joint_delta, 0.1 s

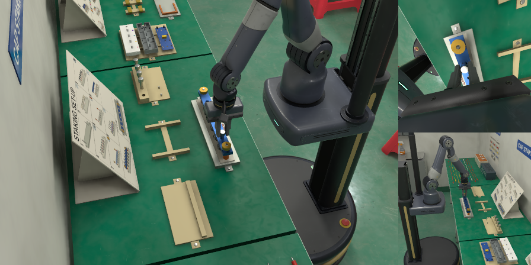R joints -18 31 116 1 33 -73, 368 101 888, 0 1 -100, 100 0 0, 18. Torso joints 526. Base. Camera 698 1082 1925, -18 -68 -71, -97 25 0

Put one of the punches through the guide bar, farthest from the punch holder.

R499501500499500502511 B500500500
